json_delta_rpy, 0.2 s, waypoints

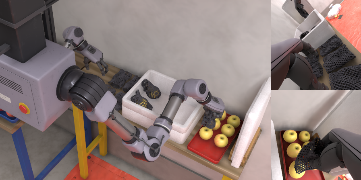R 519 -514 154, 0 0 -100, 67 -74 0, 4, tips 15 37 125, 21 55 126, 5 56 125, -11 40 64, -27 38 58. L 509 107 125, 13 -8 -99, -10 99 -9, 82, tips 15 2 124, 25 -95 125, 5 -95 125, -11 -40 66, -27 -37 59. Base. Camera -650 -794 1376, 63 36 -69, 53 -85 3

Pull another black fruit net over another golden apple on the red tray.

{"right": {"position": {"x": 0.2, "y": 0.1, "z": 0.9}, "grip": 0.02, "thumb": {"thumb_x": 0.5, "thumb_y": 1.5, "thumb_z": -0.4}, "index": {"index_x": 0.1, "index_y": -0.9, "index_z": -0.8}, "middle": {"middle_x": 0.0, "middle_y": -0.9, "middle_z": -0.7}, "ring": {"ring_x": -0.1, "ring_y": 0.4, "ring_z": -0.4}, "little": {"little_x": -0.1, "little_y": 0.0, "little_z": -0.8}}, "left": {"position": {"x": -7.7, "y": 18.0, "z": -16.4}, "rotation": {"roll": 4.4, "pitch": -5.9, "yaw": -4.1}, "thumb": {"thumb_x": 0.1, "thumb_y": -0.1, "thumb_z": 0.0}, "index": {"index_x": -0.3, "index_y": 0.7, "index_z": 0.3}, "middle": {"middle_x": 0.0, "middle_y": -0.1, "middle_z": -0.2}, "ring": {"ring_x": -0.1, "ring_y": 0.0, "ring_z": -0.4}, "little": {"little_x": -0.2, "little_y": -0.4, "little_z": -0.4}}, "base": {"forward": -0.1, "left": 0.0, "turn_left": 0.0}}
